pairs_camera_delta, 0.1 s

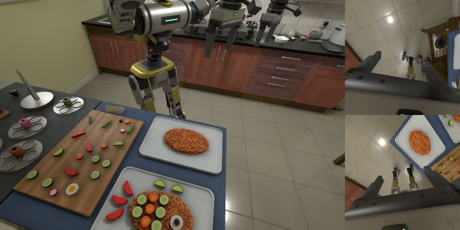R 159 -224 526, -5 73 68, -75 43 -51, 110. L 449 -367 766, -5 73 68, -75 43 -51, 110. Base. Camera 1357, 5 -73 -68

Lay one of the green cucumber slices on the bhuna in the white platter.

R: position x=+0 y=+0 z=+0 | L: position x=+0 y=+0 z=+0 | base forward=+50 left=+0 turn_left=-0.1
